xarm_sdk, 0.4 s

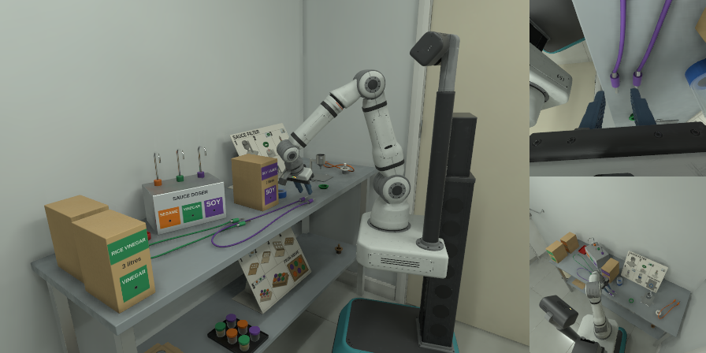R 394 30 886, -18 -50 -85, 94 -34 0, 34. Base. Camera 92 1397 1370, 32 -90 -29, -95 -32 -4
arm.set_servo_cartesian([394.0, 30.1, 885.7, -179.9, 31.9, 70.4])
arm.set_gripper_position(265)
base.move(0.0, 0.0, 0.0)

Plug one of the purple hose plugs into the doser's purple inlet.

arm.set_servo_cartesian([381.8, 9.5, 848.8, -179.9, 32.0, 70.4])
arm.set_gripper_position(227)
